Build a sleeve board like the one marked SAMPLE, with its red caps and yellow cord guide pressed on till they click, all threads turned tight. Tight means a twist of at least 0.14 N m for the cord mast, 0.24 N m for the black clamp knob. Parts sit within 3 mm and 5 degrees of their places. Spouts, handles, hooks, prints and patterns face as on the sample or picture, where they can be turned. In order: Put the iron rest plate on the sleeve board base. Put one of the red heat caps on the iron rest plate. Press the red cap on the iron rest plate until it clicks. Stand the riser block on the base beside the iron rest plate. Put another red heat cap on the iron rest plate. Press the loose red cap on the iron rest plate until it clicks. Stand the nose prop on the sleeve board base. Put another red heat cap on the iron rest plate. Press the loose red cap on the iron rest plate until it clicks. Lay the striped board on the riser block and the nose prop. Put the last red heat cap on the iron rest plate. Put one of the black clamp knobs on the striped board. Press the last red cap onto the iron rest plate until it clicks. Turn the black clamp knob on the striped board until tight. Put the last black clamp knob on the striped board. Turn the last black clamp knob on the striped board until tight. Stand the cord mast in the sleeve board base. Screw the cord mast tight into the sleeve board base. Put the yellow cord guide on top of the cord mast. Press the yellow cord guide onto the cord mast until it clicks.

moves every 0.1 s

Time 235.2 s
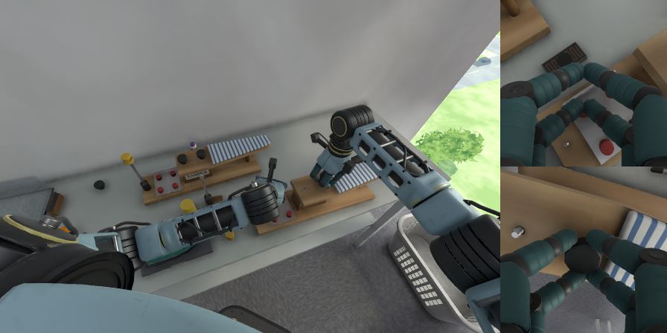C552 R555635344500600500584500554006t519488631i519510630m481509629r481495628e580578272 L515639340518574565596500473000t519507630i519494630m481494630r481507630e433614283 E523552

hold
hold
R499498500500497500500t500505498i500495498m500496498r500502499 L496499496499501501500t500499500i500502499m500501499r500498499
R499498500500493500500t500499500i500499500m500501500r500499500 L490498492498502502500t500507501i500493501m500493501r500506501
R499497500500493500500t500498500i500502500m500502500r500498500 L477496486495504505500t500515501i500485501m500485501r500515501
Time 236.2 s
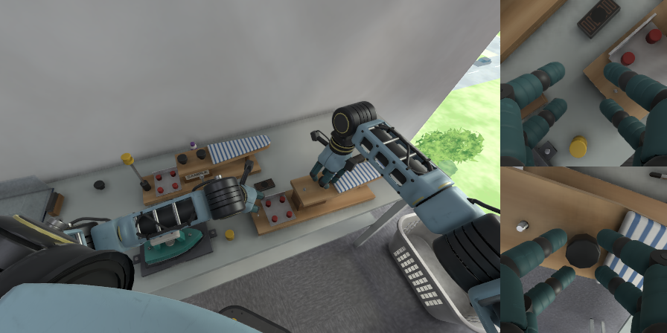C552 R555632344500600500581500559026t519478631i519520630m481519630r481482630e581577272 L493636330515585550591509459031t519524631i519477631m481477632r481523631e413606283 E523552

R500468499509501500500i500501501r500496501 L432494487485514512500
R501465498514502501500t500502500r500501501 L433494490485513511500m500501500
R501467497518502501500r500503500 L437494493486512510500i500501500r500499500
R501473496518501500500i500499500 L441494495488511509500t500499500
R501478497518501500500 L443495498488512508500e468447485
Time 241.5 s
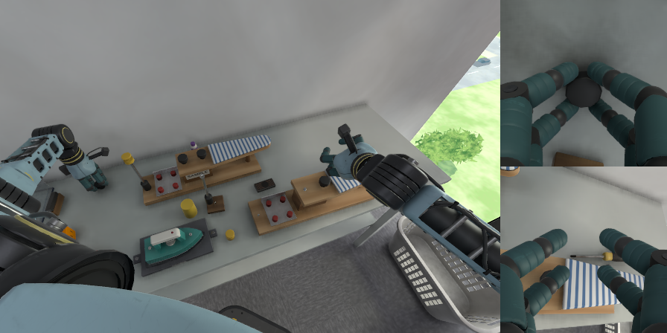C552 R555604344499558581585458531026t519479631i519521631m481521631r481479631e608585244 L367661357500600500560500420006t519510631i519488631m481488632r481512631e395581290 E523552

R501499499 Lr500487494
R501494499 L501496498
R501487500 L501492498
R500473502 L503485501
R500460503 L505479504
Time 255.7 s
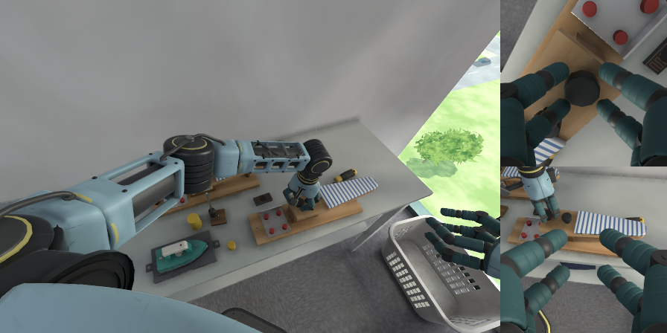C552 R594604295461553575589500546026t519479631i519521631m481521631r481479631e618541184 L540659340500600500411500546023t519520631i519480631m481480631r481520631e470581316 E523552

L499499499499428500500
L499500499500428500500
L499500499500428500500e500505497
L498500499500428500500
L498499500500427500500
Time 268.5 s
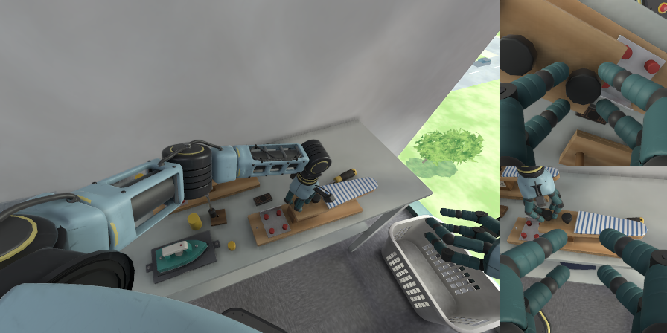C552 R594604295461553575589500546026t519479631i519521631m481521631r481479631e618541184 L540659340501600500437500422023t519519631i519480631m481480631r481519631e469585314 E523552

L499500499500429500500e501506496
L498499499500428500500
L499499499500428500500
L498499500500428500500
L499500500500430500500e502506494
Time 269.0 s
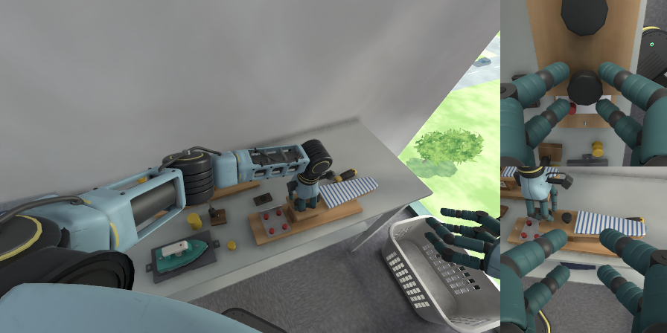C552 R594604295461553575589500546026t519479631i519521631m481521631r481479631e618541184 L540659340500600500539500408023t519519631i519480631m481480631r481519631e469588312 E523552

L499500499500435500500
L499499499500444500500t500495500i500504500m500504500r500495500
L499500499500463500500
L499500499500484500500i500504500
L498500499500512500500t500495500i500504500m500504500r500495500
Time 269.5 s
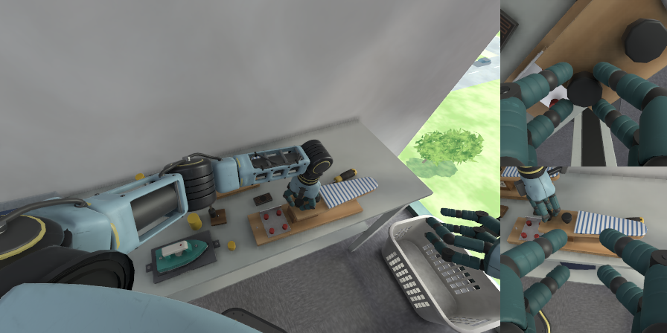C552 R594604295461553575589500546026t519479631i519521631m481521631r481479631e618541184 L540659340500600500590500457015t519515631i519484631m481483631r481515631e470590310 E523552

L498500499500535499500t500495500i500504500m500504500r500495500e499494505
L498500500501554499500t500495500i500504500m500504500r500498500
L498500500501565499500t500501500i500504500m500504500r500501500
L498500500501570500500i500504500m500499500
L498500500500572500500i500505500
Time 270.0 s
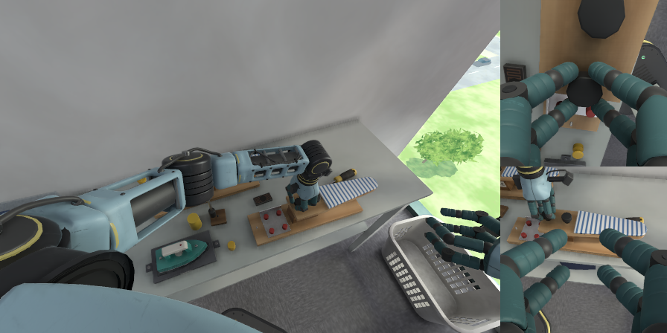C552 R594604295461553575589500546026t519479631i519521631m481521631r481479631e617541184 L540659340501600501537500407008t519512631i519488631m481487631r481515632e469588312 E523552

L498500499500571500500t499497499i500502499m500502499r500495498
L498499499500571500500t499493498i500505498m500508498r500490497e501491505
L498499499500571500500t499490496i500510495m500513495r500486494
L497499500500572500500i500512494m500512495r500487495
L498499500500572500500t500493497
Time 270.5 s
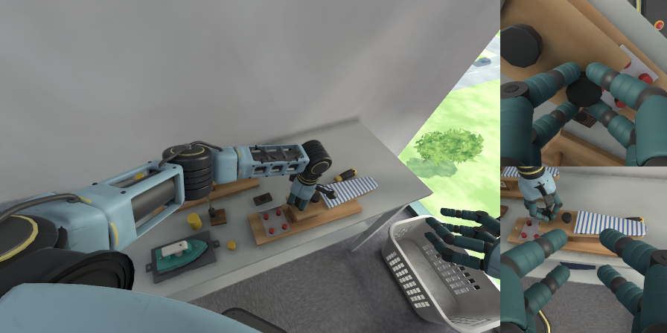C552 R594604295461553575589500546026t519479631i519521631m481521631r481479631e617541184 L540659340501600500436500423003t519509630i519490631m481489630r481512630e469585314 E523552

L498499501500571499500
L498499501500571499500e502492503
L498499501501571499500
L498499500501572500500
L498499501501572500500
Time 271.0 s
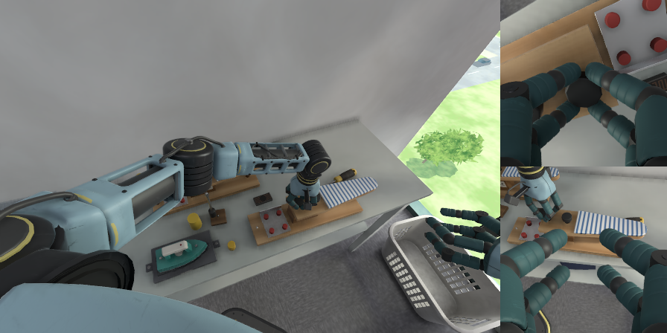C552 R594603295461553575589500546026t519479631i519521631m481521631r481479631e617541185 L540659340501600499402501520003t519509630i519490630m481489630r481512630e470583316 E523552

L498499501500572500500
L498499501500571500500e504493502
L498499500501571500500
L498499500501571499500
L498499500501571499500
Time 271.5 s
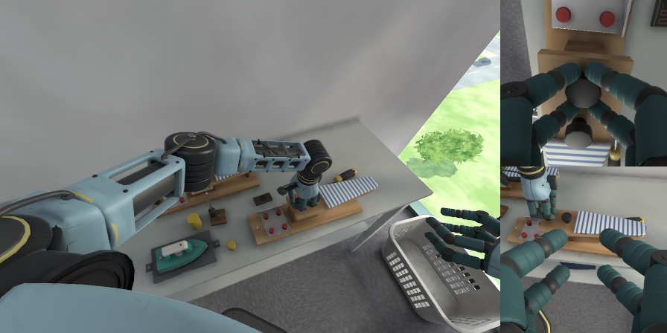C552 R594603295461553575589500546026t519479631i519521631m481521631r481479631e617541184 L540659340500600499472501596002t519508630i519490630m481489630r481511630e470580317 E523552

L498499500500571500500
L499499500501572500500e505493501
L499499500501571500500
L498499500501566499500
L498499500500557500500
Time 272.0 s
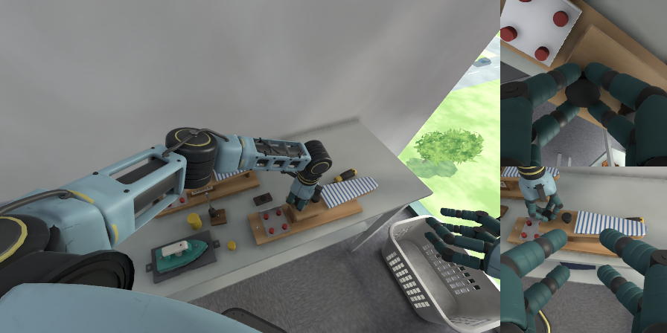C552 R594604295461553575589500546026t519479631i519521631m481521631r481479631e617541184 L540660340500600500570500572002t519508630i519490630m481489630r481512630e471578317 E523552

L498499500500537500500
L498499500500518500500
hold
hold
hold
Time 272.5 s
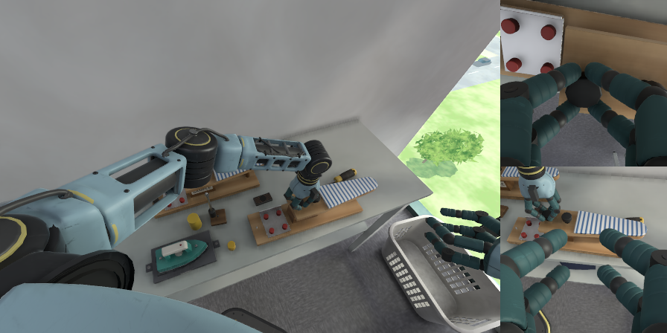C552 R594604295461553575589500546026t519479631i519521631m481521631r481479631e617541184 L540660340500600500589500545002t519508630i519490630m481489630r481512630e471578317 E523552

L498498500t499496498i500509496m500509496r500490496
L498497499501497500500t499502500i500502499m500502499r500497498
L498497499501482500500t499508501i500493501m500494501r500505500
L498497499500464500500t500510501i500490501m500492501r500507500
L499498500500446500500t500510501i500490501m500491501r500508501e502501498
L499499499500436500500t500506501r500507501
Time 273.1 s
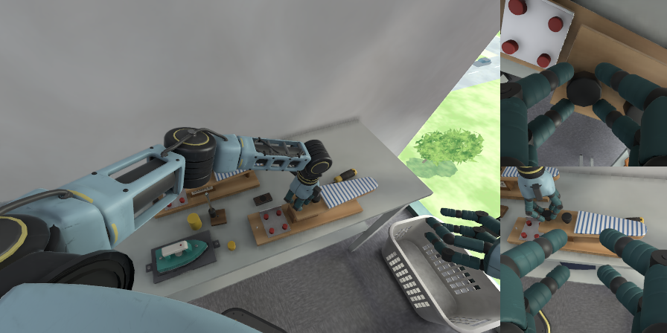C552 R594604295461553575589500546026t519479631i519521631m481521631r481479631e617541184 L540659340500600500575500566017t519517631i519484631m481484631r481516630e470578317 E523552

L499500499500431500500t500502500i500498500m500498500r500503500
L499500499499429500500t500499500
L498500499499429500500r500499500e501503498
L499499499499429500500
L498499499500429500500
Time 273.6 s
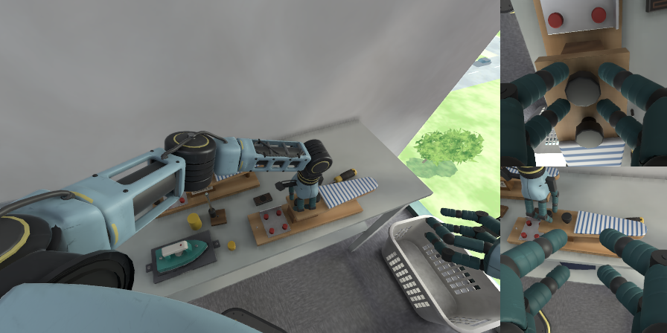C552 R594604295461553575589500546026t519479631i519521631m481521631r481479631e618541184 L540659340500600499470501595023t519519631i519480631m481480631r481520631e471580316 E523552

L498499499500429500500
L498500500500429500500
L499500500500429500500e501504498
L499500499499428500500
L499499499500429500500
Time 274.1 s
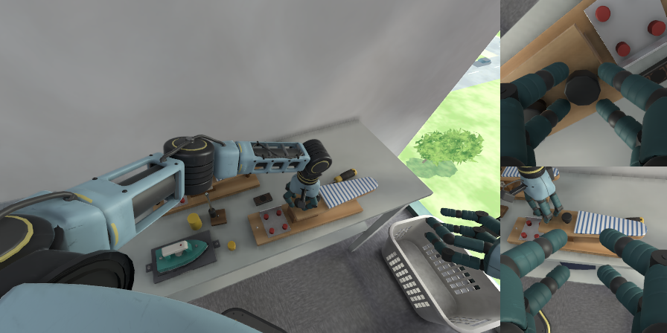C552 R594604295461553575589500546026t519479631i519521631m481521631r481479631e618541184 L540659340500600499405500530023t519519631i519480631m481480631r481520631e470582316 E523552

L498499499499429500500
L498499499500429500500
L498499499500429500500e499505497
L499499499500429500500
L499499500500429500500
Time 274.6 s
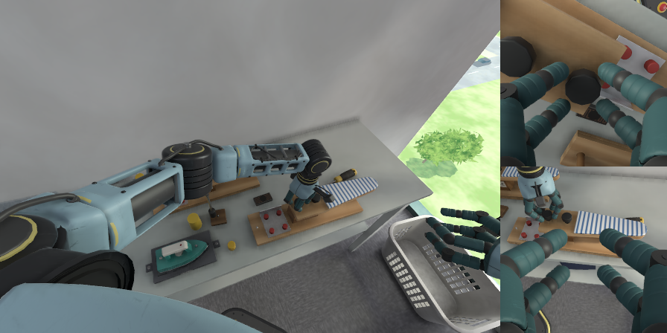C552 R594603295461553575589500546026t519479631i519521631m481521631r481479631e618541184 L540659340501600499436500423023t519519631i519480631m481480631r481520631e469585314 E523552

L499500499500428500500
L498500499500428500500e500505497
L498500499500429500500
L498499500500429500500
L499499499500430500500
